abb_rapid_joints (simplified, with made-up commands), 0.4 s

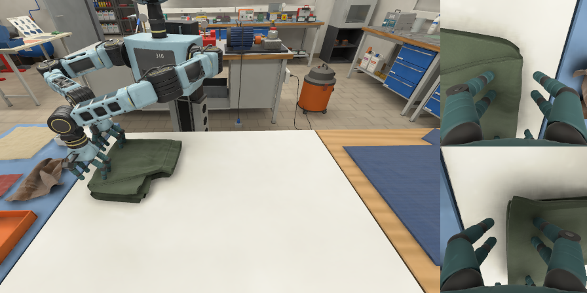R joints 76 48 -88 120 84 -79 -40, 380 -103 59, -6 16 -98, -36 92 17, 61, tips 18 -38 131, 19 38 131, -19 38 131, -19 -39 131. L joints 91 -3 -106 54 -79 77 -13, 537 -42 59, 1 -1 -100, 36 -93 2, 61, tips 18 39 131, 19 -38 131, -19 -38 131, -19 38 131. Torso joints 676. Base. Camera 849 556 571, -73 -27 -62, -34 94 -1
T_ROB_R: MoveAbsJ [76.3,47.6,-88.1,119.8,83.7,-79.4,-39.7], v10, fine, tool0;
T_ROB_R: g_MoveTo 60.6;
T_ROB_R: Set_thumb [18.3,-38.4,130.8];
T_ROB_R: Set_index [18.6,38.4,131.2];
T_ROB_R: Set_middle [-18.6,38.3,131.0];
T_ROB_R: Set_ring [-18.6,-38.6,131.0];
T_ROB_L: MoveAbsJ [91.1,-3.4,-106.2,53.7,-79.5,76.5,-12.8], v10, fine, tool0;
T_ROB_L: g_MoveTo 60.9;
T_ROB_L: Set_thumb [18.4,38.6,131.1];
T_ROB_L: Set_index [18.6,-38.5,130.9];
T_ROB_L: Set_middle [-18.6,-38.5,131.2];
T_ROB_L: Set_ring [-18.6,38.5,131.0];
Set_torso [676.0];
Set_base [0.0,0.0,0.0];

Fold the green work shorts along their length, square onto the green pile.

T_ROB_R: MoveAbsJ [77.8,45.5,-89.2,120.1,81.4,-82.8,-36.8], v30, fine, tool0;
T_ROB_R: g_MoveTo 61.0;
T_ROB_R: Set_thumb [18.3,-38.3,130.9];
T_ROB_R: Set_index [18.6,38.3,131.2];
T_ROB_R: Set_middle [-18.6,38.2,130.7];
T_ROB_R: Set_ring [-18.6,-38.6,131.2];
T_ROB_L: MoveAbsJ [90.9,-2.4,-105.5,54.8,-79.3,75.1,-12.7], v20, fine, tool0;
T_ROB_L: g_MoveTo 60.6;
T_ROB_L: Set_thumb [18.3,38.5,131.2];
T_ROB_L: Set_index [18.6,-37.9,130.9];
T_ROB_L: Set_middle [-18.6,-38.3,131.3];
T_ROB_L: Set_ring [-18.6,38.6,131.3];
Set_base [0.0,0.2,0.0];
